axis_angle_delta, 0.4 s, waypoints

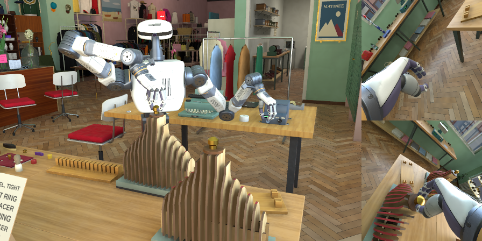R 557 -79 360, -1 0 -100, 73 68 -1, 22, tips 14 28 124, 24 64 125, 6 65 125, -10 42 56, -22 42 51. L 284 546 207, 0 0 -100, -88 -47 0, 23, tips 15 -28 124, 23 -66 126, 6 -66 125, -10 -40 66, -22 -39 60. Base. Camera 1807 -250 637, -94 20 -26, 21 98 -1

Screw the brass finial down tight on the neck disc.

right position: 0.1 -0.1 0.0; rotation: -0.01 0.00 -1.00 43.6; gripper: 0.7; thumb: 0.4 2.3 -0.8; index: -0.2 -1.2 -0.4; middle: -0.1 -1.2 -0.5; ring: 0.0 0.1 -0.1; little: 0.0 0.0 0.0
left position: 0.0 0.1 0.0; gripper: 2.3; thumb: 0.0 0.1 0.0; index: -0.1 0.0 0.0; middle: 0.0 0.0 0.0; ring: 0.0 0.0 0.1; little: 0.0 0.0 0.0
base: 0.0 0.0 0.0
